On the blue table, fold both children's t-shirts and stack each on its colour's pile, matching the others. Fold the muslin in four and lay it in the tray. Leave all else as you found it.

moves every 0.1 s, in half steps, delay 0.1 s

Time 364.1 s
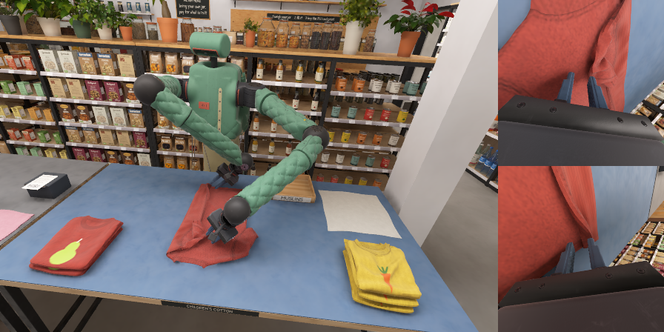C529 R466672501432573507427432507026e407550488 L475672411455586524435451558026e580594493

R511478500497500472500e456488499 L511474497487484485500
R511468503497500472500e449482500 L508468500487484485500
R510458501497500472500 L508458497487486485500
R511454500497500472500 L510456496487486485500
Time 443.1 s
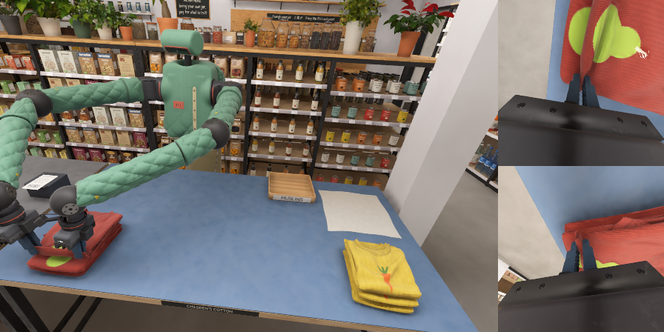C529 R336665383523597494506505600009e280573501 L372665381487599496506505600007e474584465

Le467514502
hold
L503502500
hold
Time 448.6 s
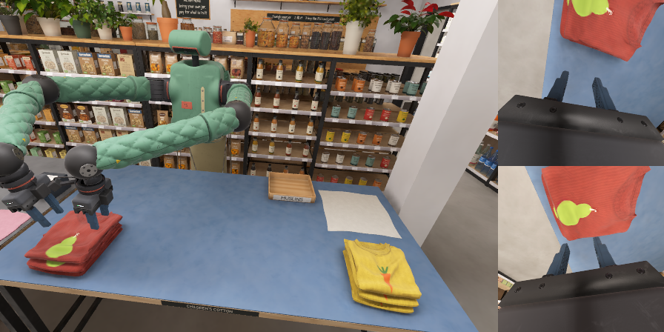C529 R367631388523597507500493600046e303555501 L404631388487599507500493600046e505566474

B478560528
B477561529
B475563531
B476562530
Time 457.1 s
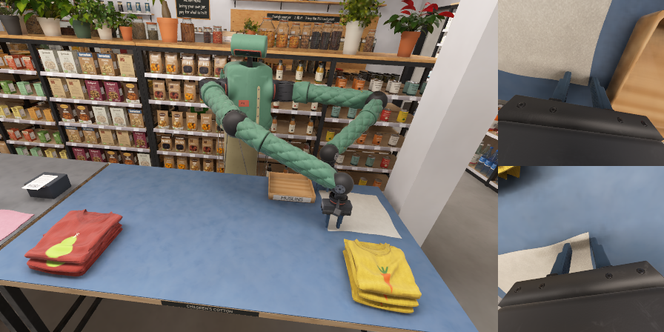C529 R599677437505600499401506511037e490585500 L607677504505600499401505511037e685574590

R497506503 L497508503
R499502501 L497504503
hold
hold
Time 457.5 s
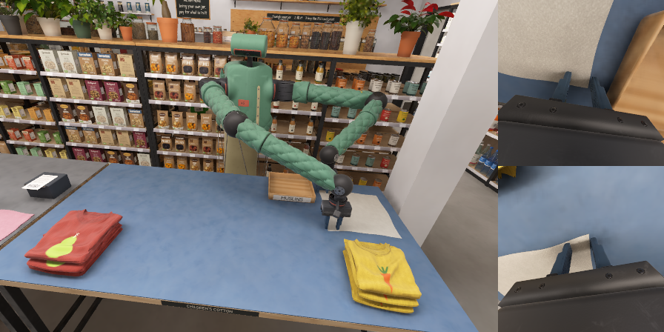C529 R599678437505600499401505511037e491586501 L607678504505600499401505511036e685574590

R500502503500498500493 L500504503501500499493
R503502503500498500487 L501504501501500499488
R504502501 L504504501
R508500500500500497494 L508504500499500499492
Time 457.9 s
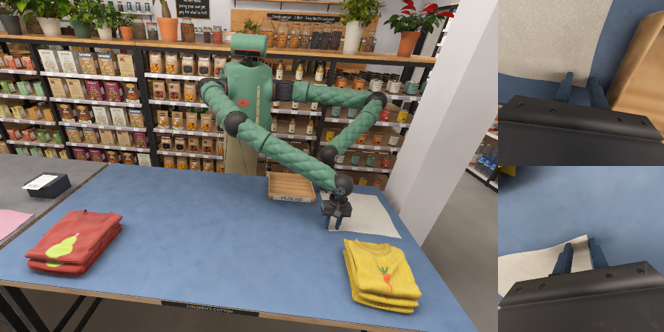C529 R599678437504600500401504511025e492587501 L607678504505600500401505511025e685575590

R510500501 L510504501
R509500503499500499493 L510502501500500497494
R506500503 L508502500
R504500501500500497494 L507502501500500497493
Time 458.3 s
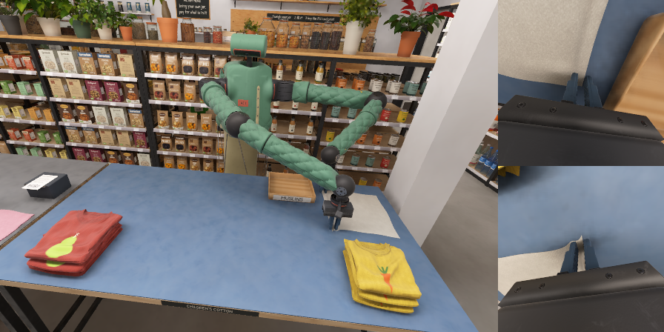C529 R601678437504600499401504511012e494587502 L609678504504600499401504511013e685575591

R506500500500500497494 L507502501500500500493
R506500500 L509504503500500500495
R503500500
hold
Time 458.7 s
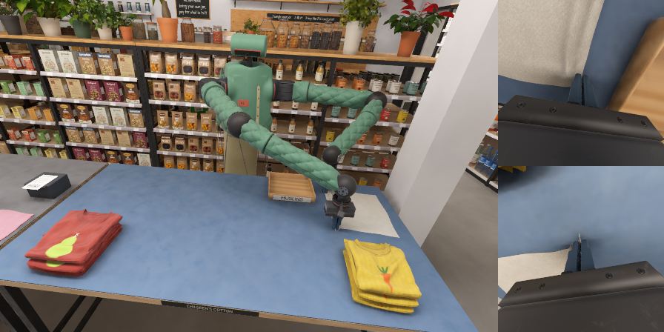C529 R603678437506600500401506511004e495588502 L611678504505600499401505511002e686575592

hold
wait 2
R499494501 L501498504
R500486500 L503490503
R501474501499500501495 L503476503
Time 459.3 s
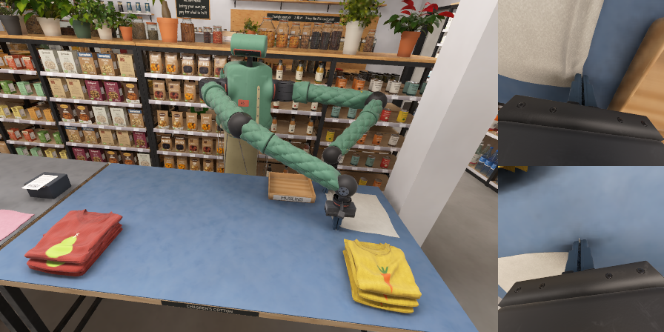C529 R603678437506600500401506511002e496588503 L611678504505600499401505511002e686575592

R500464503 L501466501e500488497
R500460503 L501462504
R500462503 L500462503
R501468504 L501468501
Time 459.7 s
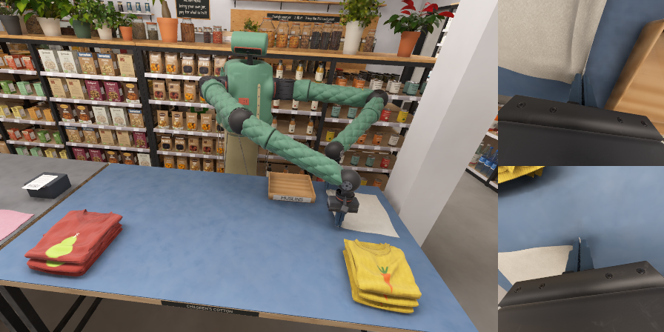C529 R604671437505600499401505511002e496583502 L612671504505600499401505511002e687572594

R503464500 L503464500
R503464500 L504464501
R501464501 L503464500
R500470503 L501470501
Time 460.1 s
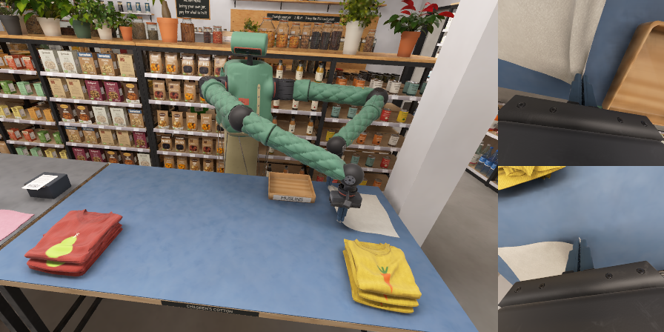C529 R606663437505600499401505511002e496578502 L613664504505600499401505511002e688569597

R499478501 L500480503
L499488501
hold
R497498503 L499498501
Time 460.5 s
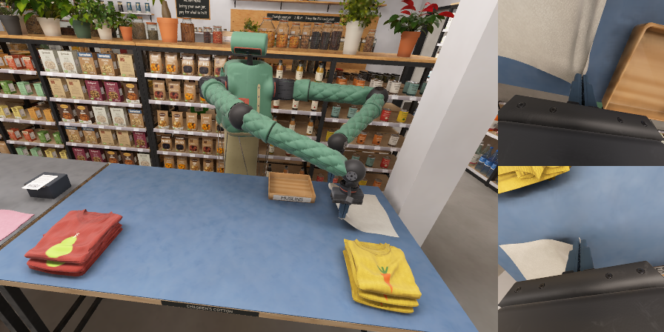C529 R606661436505600499401505511002e496577502 L614661504505600499401505511002e688569597

hold
hold
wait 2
R497492503 L497492503
R497486503 L497486503
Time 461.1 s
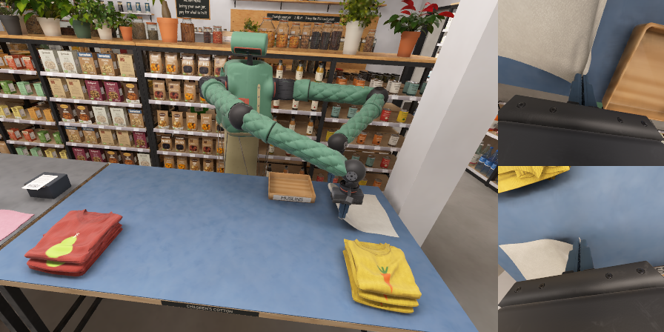C529 R606661437505600499401505511002e496577502 L614661504505600499401505511002e688569597

R497476503 L496478501
R497468503 L496468501
R496456504 L496456501
R496448504 L496448501
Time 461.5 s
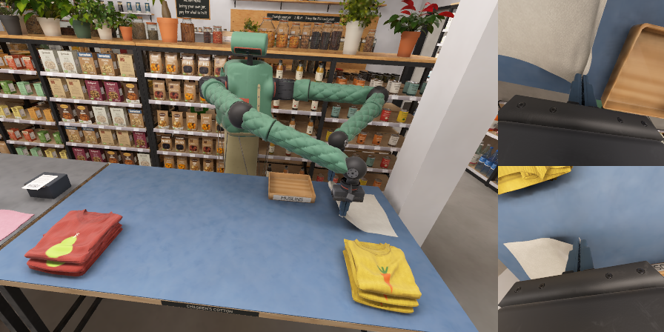C529 R606657437505600499401505511002e495575502 L614657504505600499401505511002e688568598

R494442503 L494444500
R494444503 L494444500e494480492
R496442501 L494442500
R497444503 L493444501
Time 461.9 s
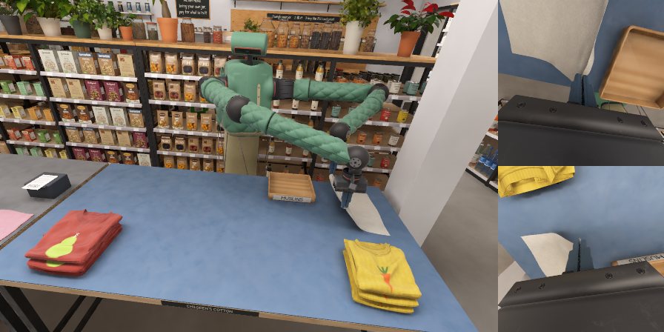C529 R605645437505600499401505511002e493567501 L613645503505600499401505511002e688562600

R497440503 L494442500
R496440504 L494442500
R496442504 L494442500
R494442503 L493442501e493482490
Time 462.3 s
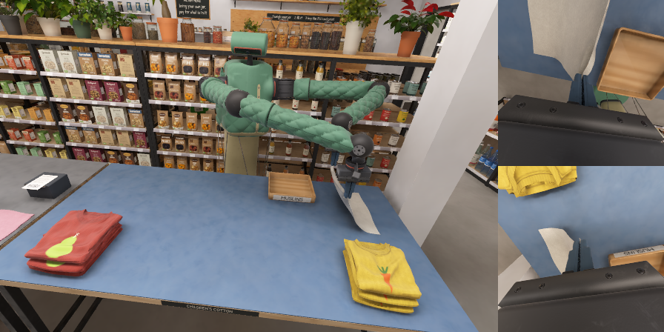C529 R605633437505600499401505511002e492561501 L612633503505600499401505511002e688559601

R493442501 L492442500e494480492
R493442501 L492442500e493482490
R492442500 L492444500
R490444501 L490442499
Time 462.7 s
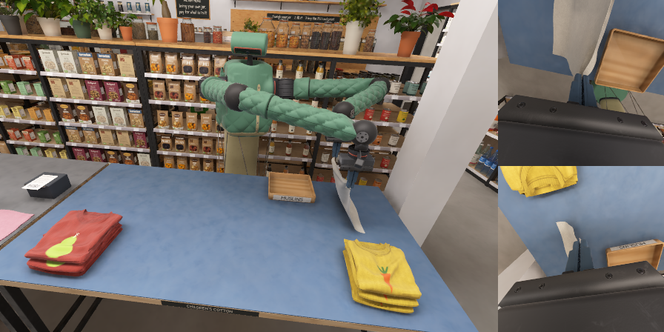C529 R605621437505600499401505511002e491555502 L611621503505600499401505511002e688554601

R489440500 L490440499
R489440500 L489442500
R487442502 L489442500
R487442502 L489442500e490482485
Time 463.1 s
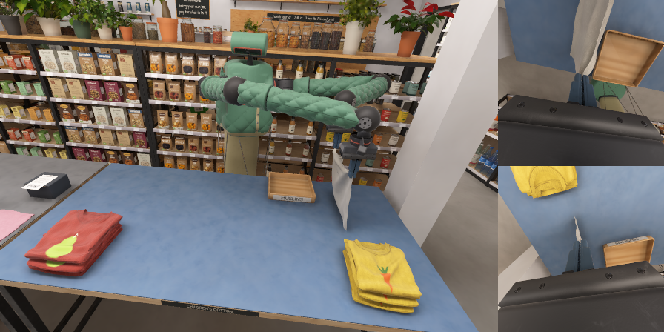C529 R603609437505600499401505511002e489549502 L609609502505600499401505511002e687551600

R486442500 L489442500e490476487
R486446500500502500500 L489444500
R484446499 L487446499
R486446497 L487448499
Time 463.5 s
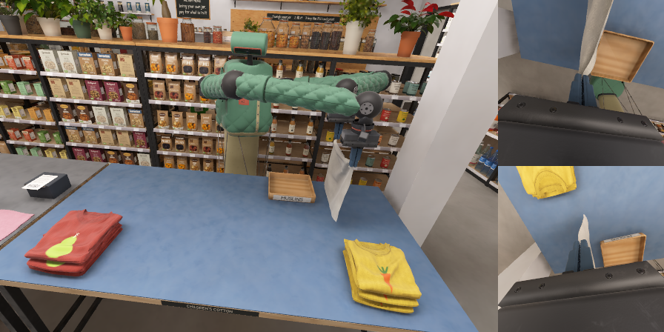C529 R601598436505600499401505512002e488543503 L608598502505600499401505511002e685545599

R487456499 L489456500
R489466503 L492464500
R492474503e526502511 L493474501
R494484503 L494484500
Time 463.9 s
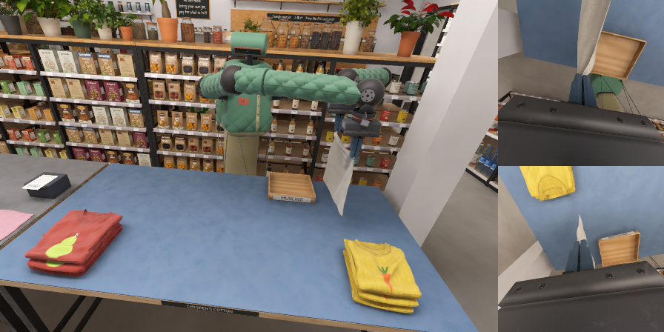C529 R599589435505600499401505512002e487539504 L606589501505600499401505511002e684543598

R496492501 L496492501
R496496501
hold
hold
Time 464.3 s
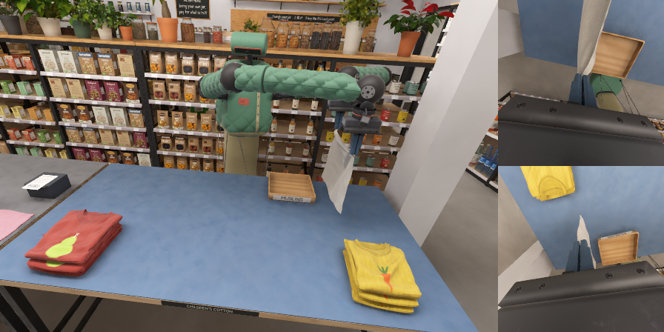C529 R598588435505600499401505512002e487538504 L606588501505600499401505511002e684543598

hold
hold
R494498503
R494498503
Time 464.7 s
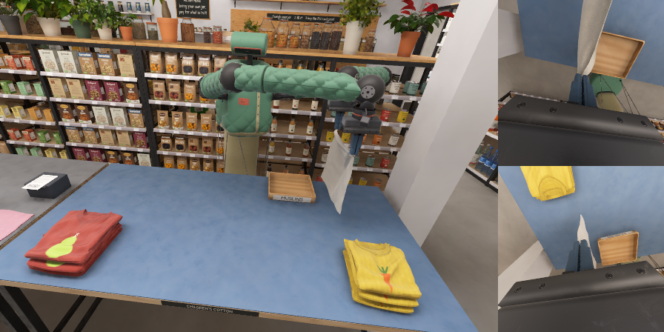C529 R598588435505600499401505512002e487538504 L606588501505600499401505511002e684543598

hold
hold
hold
hold
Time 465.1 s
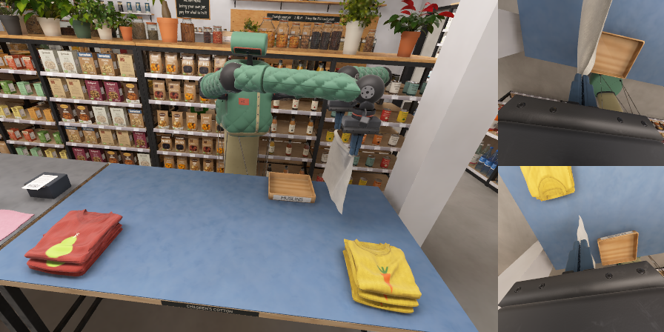C529 R598588435505600499401505512002e487538504 L606588501505600499401505511002e684543598

hold
hold
hold
R493496501 L496496501
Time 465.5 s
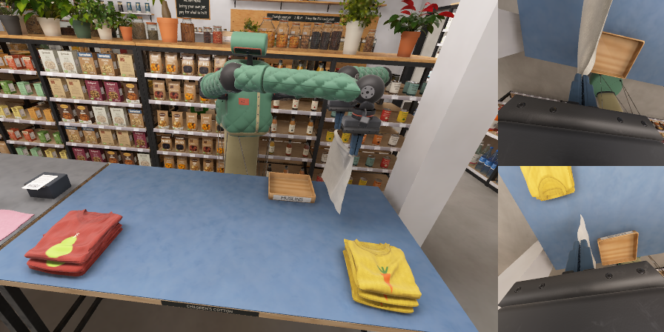C529 R598588435505600499401505512002e487538504 L606588501505600499401505511002e684543598

R492496500 L493496499
R489496497 L489496494
R483498494 L484496493500502500500
R479498490 L480496492
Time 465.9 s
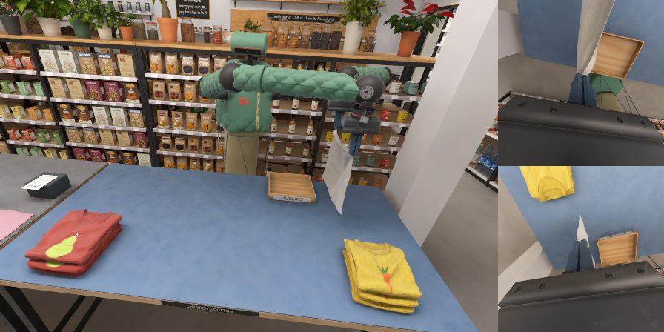C529 R597588435505600499401505512002e485538504 L604588500505600499401505511002e683542596

R474496489 L477496489e484494470
R472496486 L473496485e481492468
R466496483500502497500 L467496482
R460496481 L463498480500502497500
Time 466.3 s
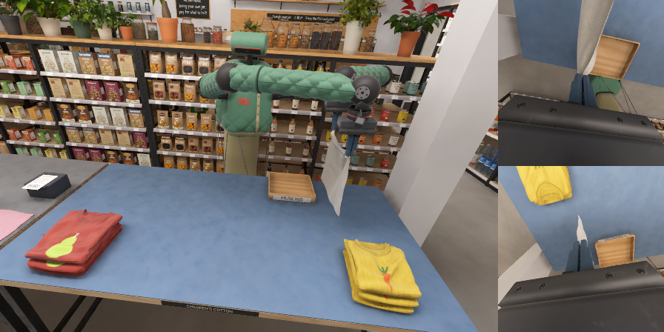C529 R592588431505600499401505512002e481539502 L600588497505600499401505512002e680540590

R455496478 L459496476
R452498478 L455496475
R446498475500502500500 L452496475
R443496475 L446496475e466494447
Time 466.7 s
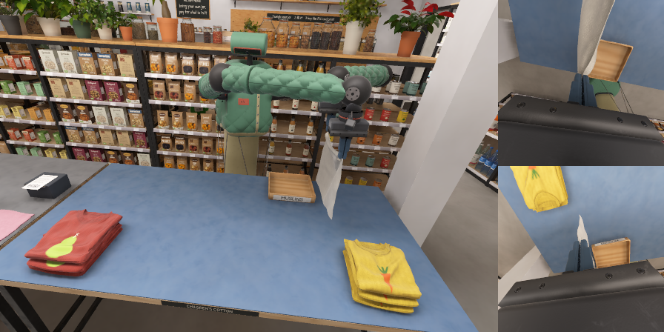C529 R582588426506600499401506513002e473539500 L591588491506600500401506513002e674538581

R440496475 L443496475499502499500e463490447
R439496476500502500500 L442496476e460492447
R440496478 L443498478500502500500e460498447
R440496481499502499500 L445498479500502500500e460498449
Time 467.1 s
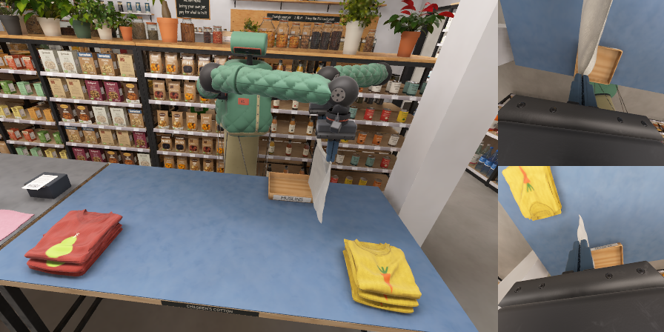C529 R570588420506600499401506514002e464539498 L579588485507600499401507514002e666535572

R438496481 L442496479
R439498485 L440496483499502499500
R438496486501502499500 L439498485
R435498486e477512495 L440500486
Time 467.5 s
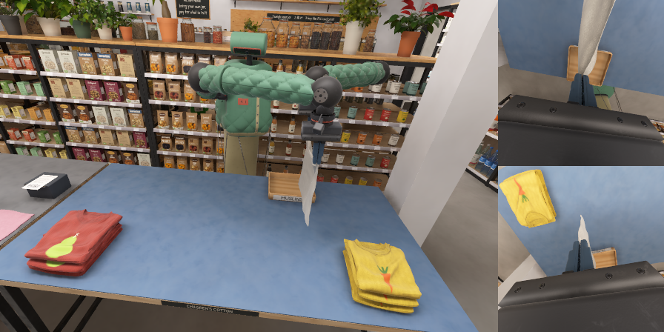C529 R557588415507600499401507515002e453539497 L567588481507600499401507515002e658533562

R435502489 L439500488
R432500489499502499500 L436502488499502499500e447496451
R432502489 L438504486
R432504489 L436504488499502499500
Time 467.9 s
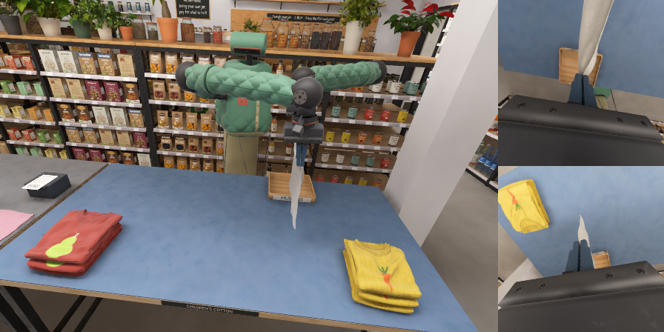C529 R543589412508600498402508517002e440538497 L554590477508600499402508516002e649531554

R435506489 L436506491
R435508489500502497500 L436508491
R435510492 L438510492500502497500e443504455
R435510495 L439510493e443504458
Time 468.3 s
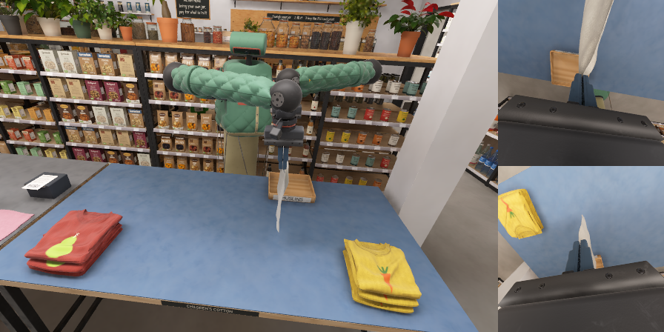C529 R531591409509600498402509517002e432540497 L542591475508600498402509517002e642531548

R438510498500502500500 L439510496e447510459
R439512499 L441512498e449514461
R443512500500502497500 L445514499499502499500
R448516502 L449516500
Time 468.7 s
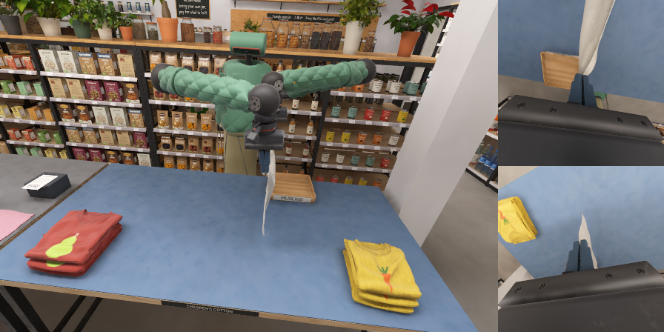C529 R516595408510600498402510518002e417542498 L528595473510599498402510518002e629530539

R448518502 L449518503
R451524505e479518502 L453524505
R455530506499500499500e477522500 L455530506499500499500
R458534506 L458536506
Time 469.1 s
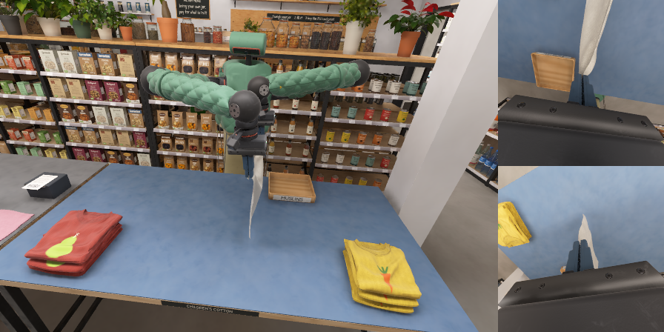C529 R504600408511599498402511519002e407544500 L517600473511599498402511518002e620532534

R458540506 L458542506
R456546505 L458548506500500500500e456530471
R459548507501500499500 L459548507
R460550509500500497500 L459550507499500499500
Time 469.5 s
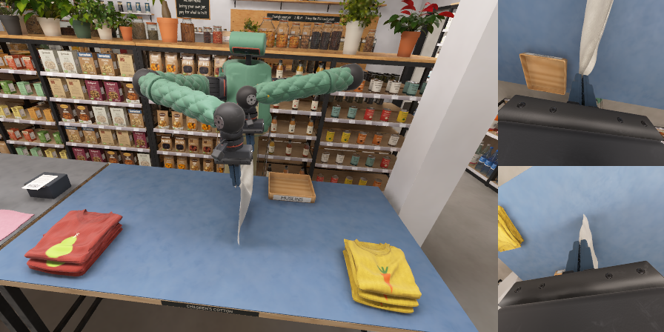C529 R496608408511599498402512519002e401548502 L508609473512599498402512518002e614535530

R459550507 L459552507
R459548507 L459548507
R458550509 L459550507500500500500e450536474
R460546509499500499500 L458548506499500499500
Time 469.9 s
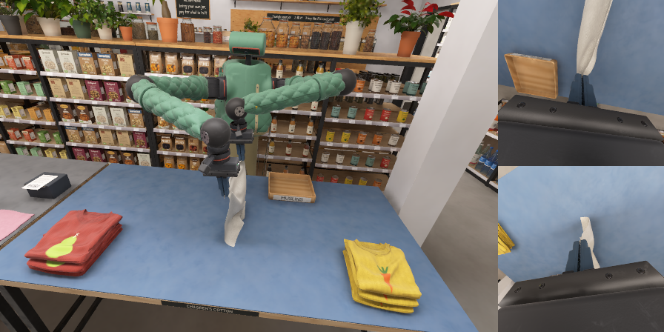C529 R485622409513599498403513519002e390555504 L498622474513599497403513518002e604542524

R456544507e483530503 L456544507
R453540507e486526503 L455540512
R452536509 L455536509500500500500
R453534510501500501500 L452536509
